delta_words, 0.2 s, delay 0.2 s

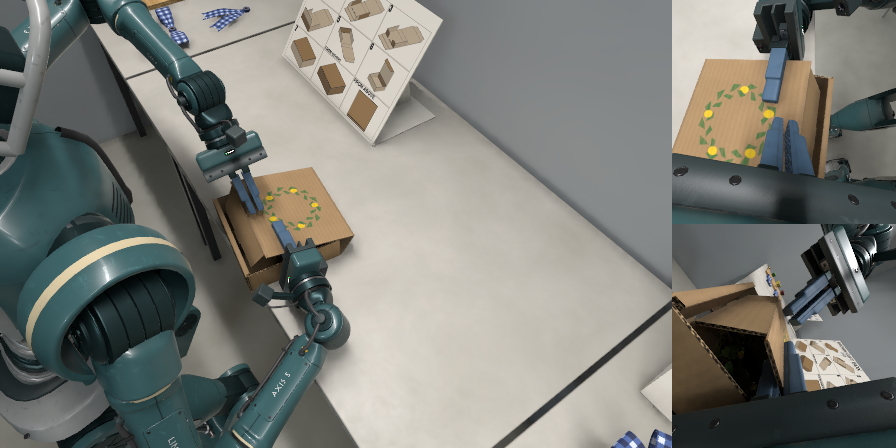R -98 689 502, -44 0 90, 19 -98 9, 2. L -141 659 535, 36 79 -49, -89 14 -43, 5. Base. Camera 1616, 1 80 60, 100 -1 0

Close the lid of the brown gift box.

R right 0 tipaway 0 close 2 L left 10 up 4 near 9 tipnear 1 tipright 3 open 38 B500500500
